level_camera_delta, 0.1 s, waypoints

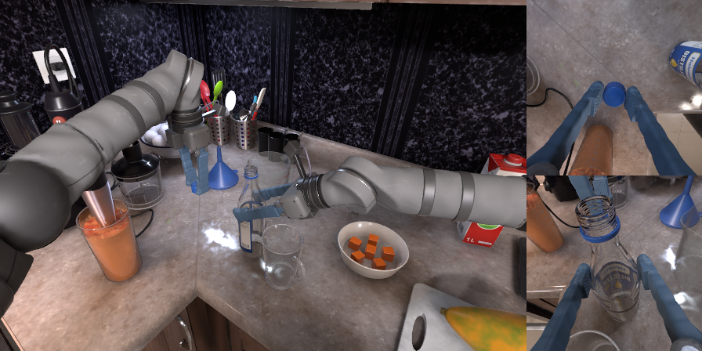R -28 403 509, -74 51 43, 50 0 87, 62. L -157 386 569, -1 100 7, 67 5 -74, 30. Camera 538, 0 54 84, 100 0 0

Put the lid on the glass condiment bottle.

R500500500500501500491 L520440487499482500471
